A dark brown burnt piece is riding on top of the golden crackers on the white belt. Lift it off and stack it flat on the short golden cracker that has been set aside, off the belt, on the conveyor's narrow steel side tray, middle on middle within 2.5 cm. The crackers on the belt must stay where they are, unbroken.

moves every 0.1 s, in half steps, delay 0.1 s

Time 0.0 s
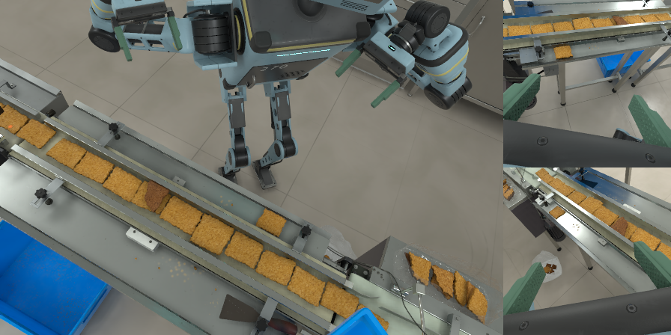C559 R460638407538558428412499452110e411674468 L579638392438562451440503580110e666660427

hold
R497506490503502499500
R494514476507506498495
R491524456513510499500
R487534437519516501496
R489546423523520500500
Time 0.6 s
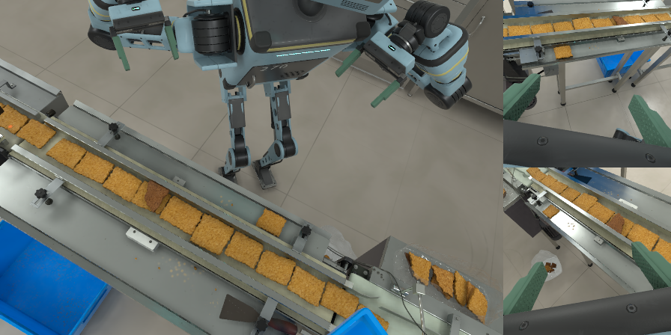C559 R458643398534565431409504459101e410670467 L579638392438561451440503580110e666660427

R492554414523524500495
R497558411523526502500
R501560413520526503495e488452448
R505562414518528505500e487458433
R509564416515528506495e492462426
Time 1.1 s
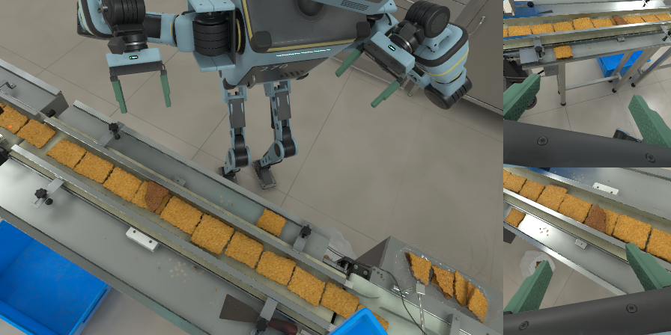C559 R458659375518578441402509482091e406658456 L579638392438561451440503580110e666660427

R512566417511528506500e498466420
R513566420508530507496
R513568421506530507500
R512572423504530506500
R510570429500530506500
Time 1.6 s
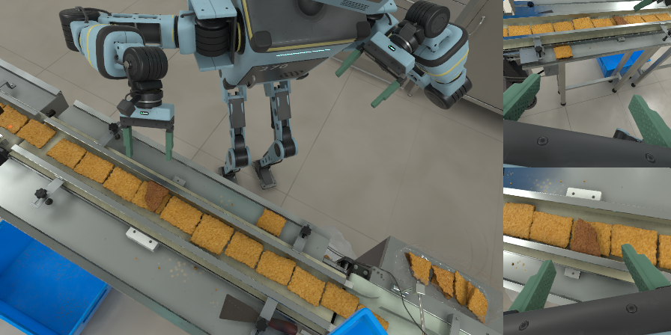C559 R460677353498584446401504509082e407650433 L579638392438562451440503580110e666660427

R508562439497526507500
R504548455498520506500
R503534469497516503500
R503520482
hold
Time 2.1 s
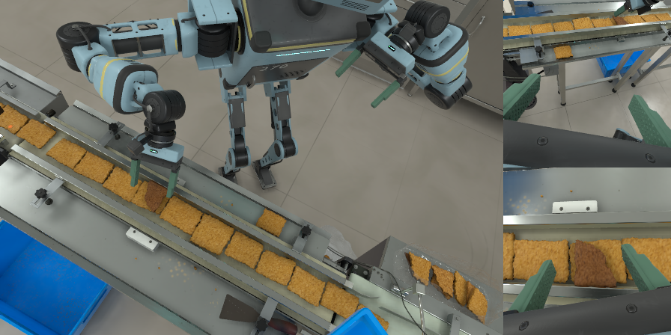C559 R462689342486583446403500526082e411651420 L579638392438562451440503580110e666660427

hold
R499500502500502500496
R499512504
R500524506
R500530506
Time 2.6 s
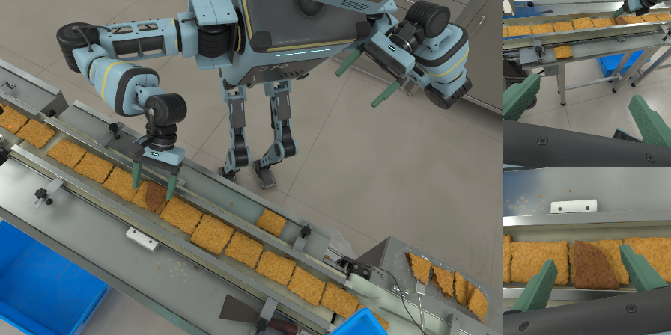C559 R461691342485583446404500527078e411651420 L579638392438561451440503580110e666660427

R500530504
R501524503499500502500
R501518503
R502510501500500500497
R500504500
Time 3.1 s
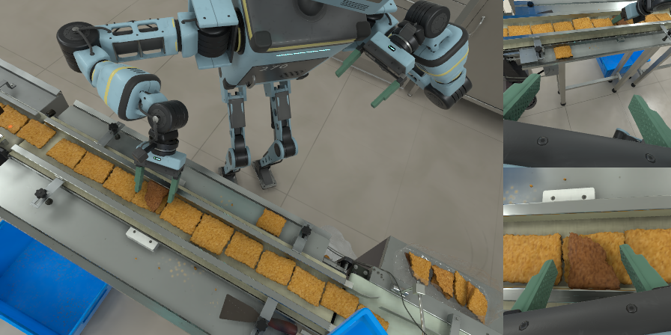C559 R462697343484583446404500527075e410651421 L579638392438561451440503580110e666660427

hold
R500500500500500500496
hold
R500498500500500500496
hold
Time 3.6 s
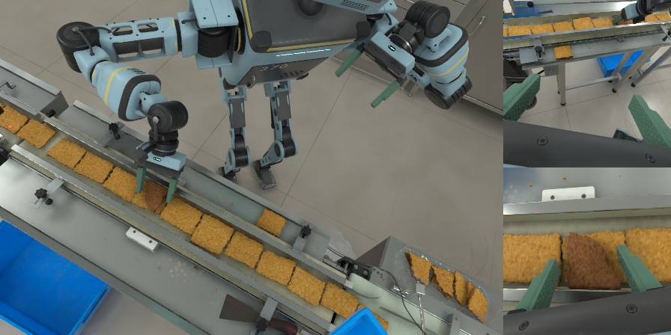C559 R462697343485583446404500527067e410651421 L579638392438561451440503580110e666660427

R500500500500500500496
hold
R500500500500500500496
hold
R500500500500500500496
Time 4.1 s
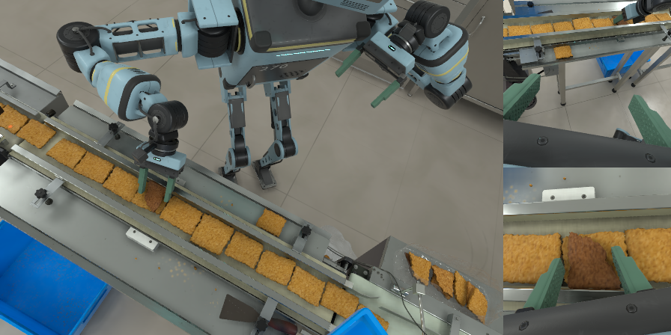C559 R462697343485583446404500527059e410651421 L579638392438561451440503580110e666660427

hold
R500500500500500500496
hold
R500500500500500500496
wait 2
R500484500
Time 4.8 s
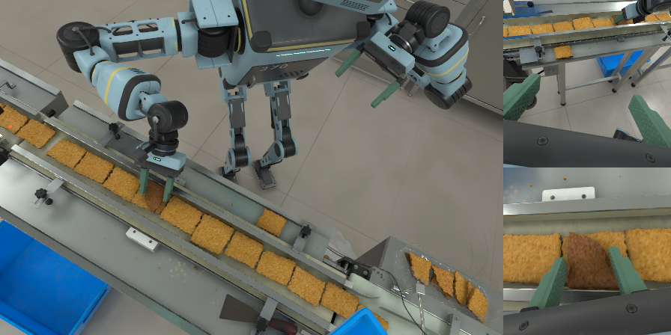C559 R462697343485583446404500527053e410651421 L579638392438561451440503580110e666660427

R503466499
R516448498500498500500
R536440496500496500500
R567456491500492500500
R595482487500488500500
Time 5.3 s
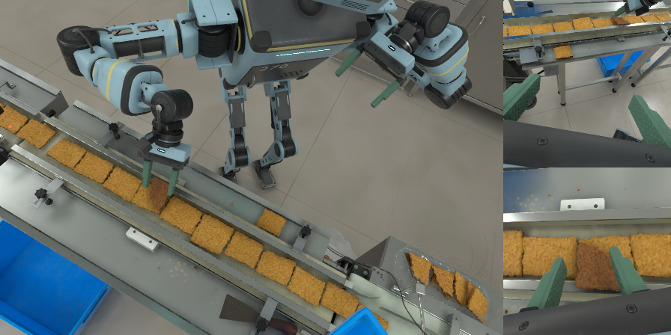C559 R470685342486583445403500524050e414651413 L579638393438561451440503580110e666660427

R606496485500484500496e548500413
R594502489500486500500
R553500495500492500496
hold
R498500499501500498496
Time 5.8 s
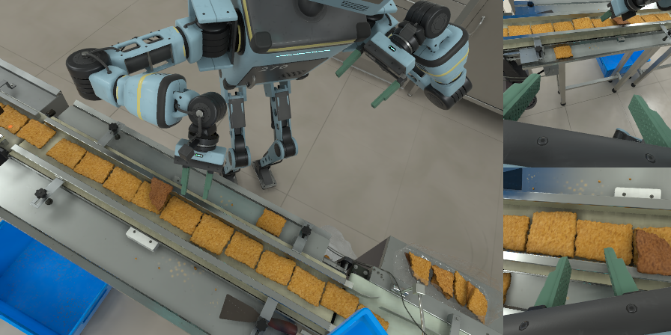C559 R488685340491583444401499515042e422651399 L579638392438561451440503580110e666660427

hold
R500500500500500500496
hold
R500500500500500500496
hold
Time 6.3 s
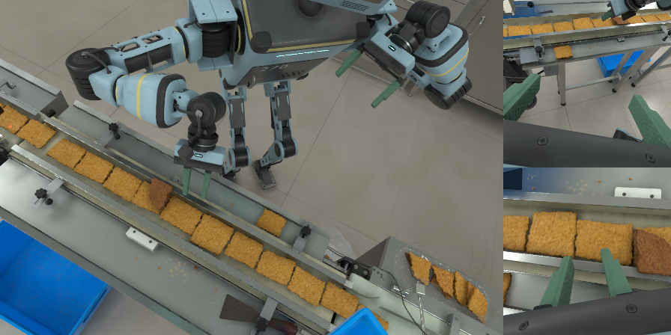C559 R488685340492583445401500515030e422651399 L579638392438561451440503580110e666660427

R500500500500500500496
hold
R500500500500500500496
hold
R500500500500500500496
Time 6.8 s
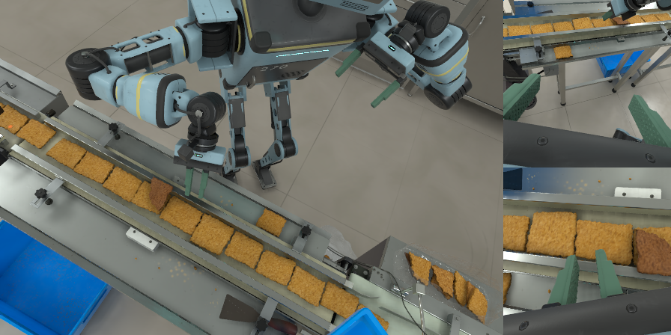C559 R488685340492583445401500515022e422651399 L579638392438561451440503580110e666660427

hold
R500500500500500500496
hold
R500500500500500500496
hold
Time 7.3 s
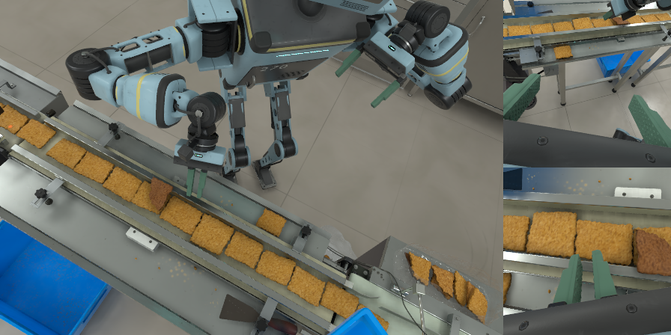C559 R488685340492583445401500515010e422651399 L579638392438561451440503580110e666660427

R500500500500500500497
hold
R496500500500500500540
R481500504503502499540
R464500505503502497540
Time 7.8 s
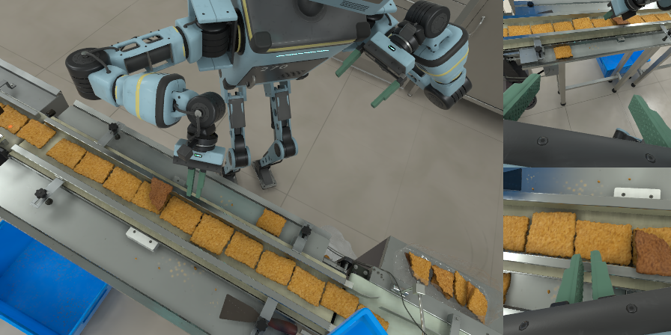C559 R486685340491583445401500515025e421651400 L579638392438561451440503580110e666660427

R441500508506504496540
R427502511507506494540
R427502511507506494500
R436500512506504496500
R452500507505502498500
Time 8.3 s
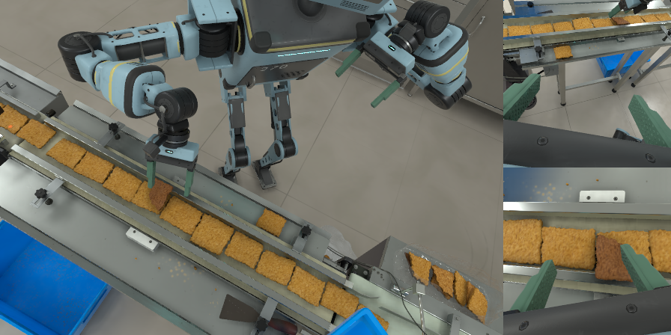C559 R469685343493586450402504519080e413651416 L579638392438561451440503580110e666660427

R468500505503502497500
hold
R496500500
hold
hold
R501516503
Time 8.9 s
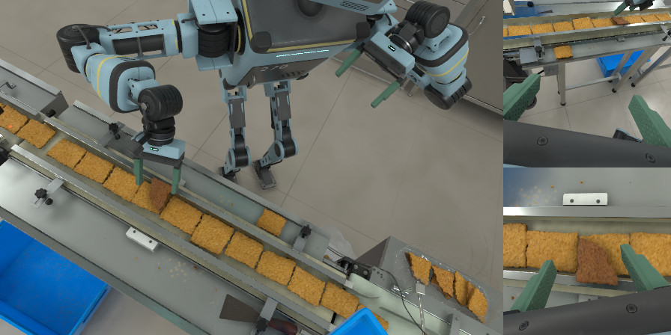C559 R465685343494587451402505520080e411651419 L579638392438561451440503580110e666660427

R502532505499500502500
R500538504
R499536504
R499532502
R502522501
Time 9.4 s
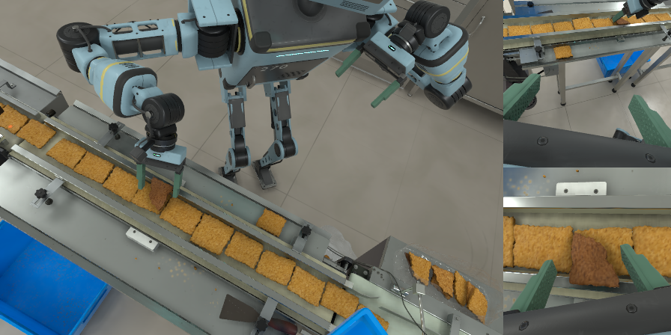C559 R465694344494587451402504521080e410651421 L579638392438561451440503580110e666660427

R502510501
R500502500
hold
R500500500500500500496
hold
R500500500500500500496
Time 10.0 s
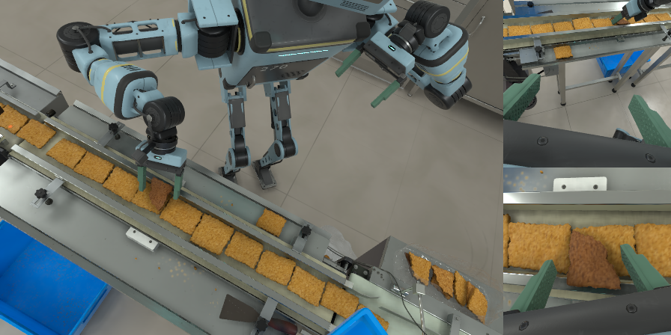C559 R465695344494587451402504520076e410651421 L579638392438561451440503580110e666660427

hold
R500500500500500500496
hold
R500500500500500500496
hold
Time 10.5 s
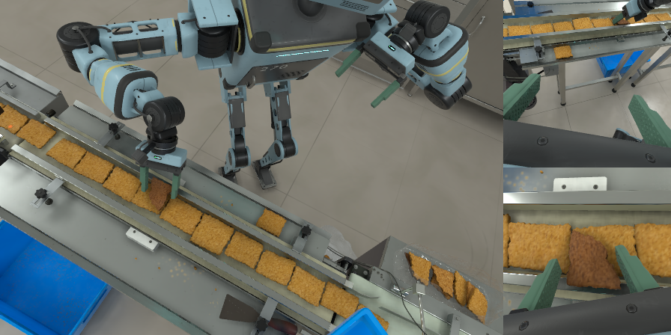C559 R465695344494587451402504520064e410651421 L579638392438561451440503580110e666660427

R500500500500500500496
hold
R500500500500500500496
hold
R500500500500500500496
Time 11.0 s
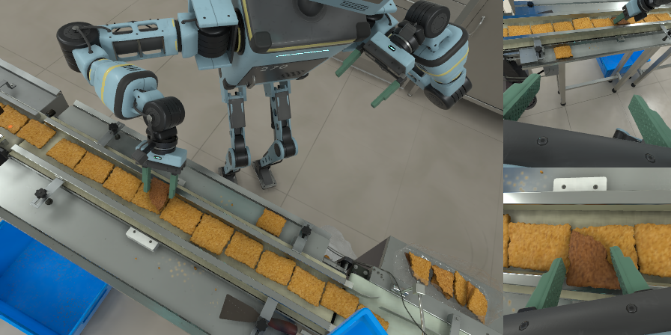C559 R465695344494587451402504520056e410651421 L579638392438561451440503580110e666660427

hold
hold
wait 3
R500484500
R504468500
R522456498
